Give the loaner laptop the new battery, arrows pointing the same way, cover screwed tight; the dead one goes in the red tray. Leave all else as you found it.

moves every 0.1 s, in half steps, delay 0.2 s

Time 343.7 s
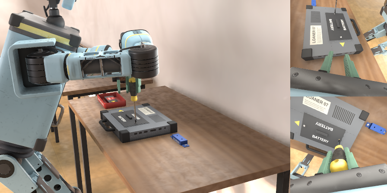C516 R484596613504600501571498430032e496550536 L466615684505565424400501495030e388571743

R501506498500618500500e500492504
R501506498500620500500
R501506498498620499500
R499502497498594499500
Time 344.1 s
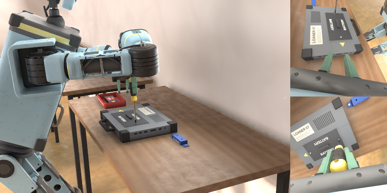C516 R484596612505600499494499400032e496548538 L466615684505565424400501495030e388571743

R501494498500548500500
R500490500500488500500
R500492500500428500500
R499498502500394500500
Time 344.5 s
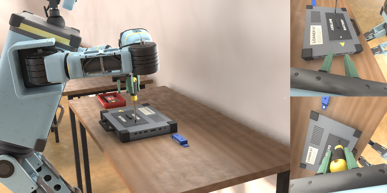C516 R484596612504600497445500416032e496548538 L466615684505565424400501495030e388571743

R501500503500384500500
R501500503502384501500e499502491
R499500502502386501500
R497500501500388500500
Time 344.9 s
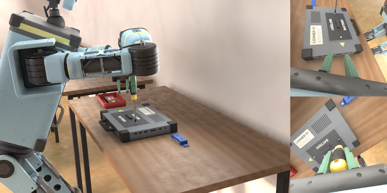C516 R484595612505600499508498400032e496549538 L466615684505565424400501495030e388571743

R497500501500388500500
R499498502500388500500
R499500502500388500500
R498500499502388501500
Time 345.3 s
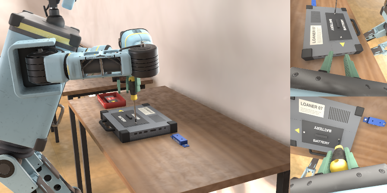C516 R484595613503600502580498440032e496550536 L466615684505565424400501495030e388571743

R498500499502388501500
R498500499500388500500
R498500499500388500500e500498504
R498498499500386500500
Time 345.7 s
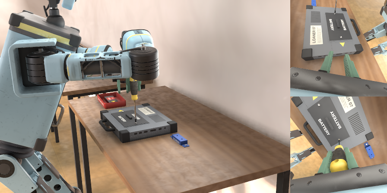C516 R484595613500600503598499520032e496552536 L466615684505565424400501495030e388571743

R499498497500384500500
R499500497500384500500
R501500498500384500500
R500500500500382500500
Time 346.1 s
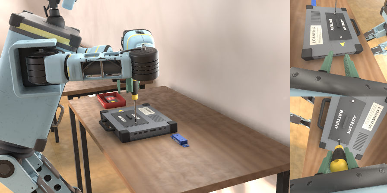C516 R483595612497600501549501587032e496552537 L466615684505565424400501495030e388571743

R500500500500382500500
R501500498502382501500e500498504
R501500496500382500500
R503502499500390500500
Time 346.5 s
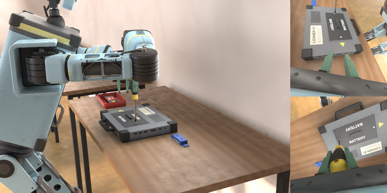C516 R483595612498600497454502589032e496553539 L466615684505565424400501495030e388571743

R502506501500432500500e499496502
R500512500500476500500
R498510499e500494496
hold
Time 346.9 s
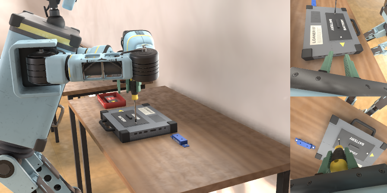C516 R484596612499600495411501546032e496553539 L466615684505565424400501495030e388571743

hold
hold
R500506500500550500500
R499504502500598500500
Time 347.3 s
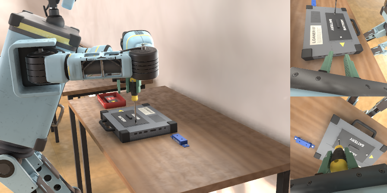C516 R484596612500600495410502544032e496552539 L466615684505565424400501495030e388571743

R499504502500618500500
R499504502500620500500
R499504502502620501500e500498489
R499504502502620501500
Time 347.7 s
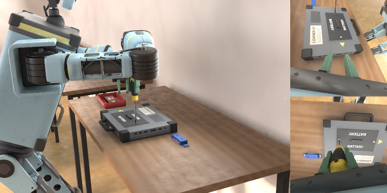C516 R483596612498600497458502591032e496552538 L466615684505565424400501495030e388571743

R499504502500620500500
R499504502500620500500
R501504503500618500500
R501504503500616500500e500494494
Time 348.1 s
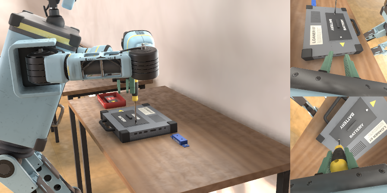C516 R483596612498600500543501590032e496551536 L466615684505565424400501495030e388571743

R502504501500614500500
R502504501500614500500
R502504501500614500500
R502506501500616500500
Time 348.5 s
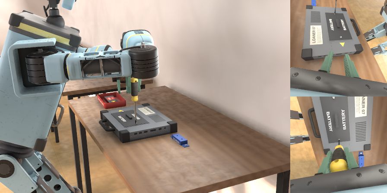C516 R484597613500600502593500537032e496550536 L466615684505565424400501495030e388571743

R502506501500618500500
R503506499500616500500e500490500
R503506499500598500500
R500500500500496500500
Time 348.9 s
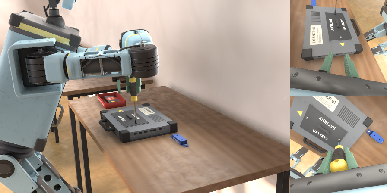C516 R484596613503600502590498456032e496549536 L466615684505565424400501495030e388571743

hold
hold
hold
hold
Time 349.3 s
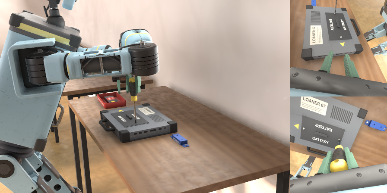C516 R484596613503600502580498440032e496548536 L466615684505565424400501495030e388571743

R500498500500506500500 L504498495500494511522
R502496501500512500500 L510492491502486524500
R503494499500516500500 L516488487501478537500
R501490498500516500500 L518484481501474549500
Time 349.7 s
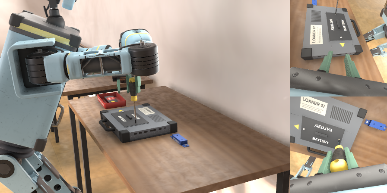C516 R484596613503600502578498437032e496548536 L467615683503565424401493490048e390572743

R500478500502510501500 L518482479501470556500
R504466506503498499500 L520482480501468556500
R519470522510478497500 L521482478502468558500
R534478540518460496500 L523480479502468558500
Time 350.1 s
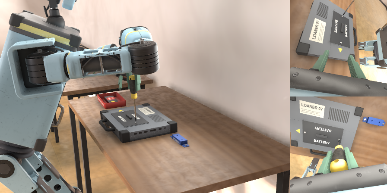C516 R485593613504600502573499432032e496547536 L470611679495565424413461472052e397575741

R547480558524452494500 L524480477502468556500
R549476568526450493500 L524478475502468556500
R543472567526456493500 L523478472504466557500
R536470558524464492500 L526478471504466557500
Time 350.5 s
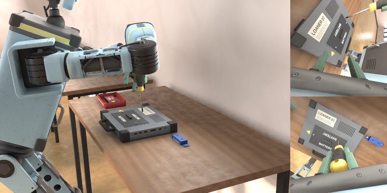C516 R492587622504599516590504456032e496547537 L475607674486562423446430454052e407578739

R525476541519474494500 L527476467504466557500
R516486525512484496500 L529474468506468558500e544490484
R508492514507492498500 L529474468507468556500
L529474468507466556500
